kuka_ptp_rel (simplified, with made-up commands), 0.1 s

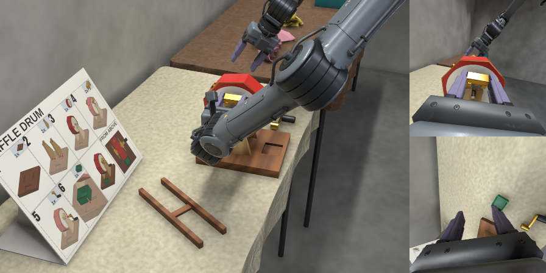R joints -6 63 -48 124 -1 -59 -23, 339 -285 177, 50 -7 -86, -86 -11 -49, 62. L joints 43 28 -97 62 -9 68 -149, 376 7 200, -25 -97 6, -97 25 0, 47. Torso joints 603. Base. Camera 391 1131 814, 4 -84 -54, -100 -5 0

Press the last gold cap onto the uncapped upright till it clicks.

L: GRIP(36.8)
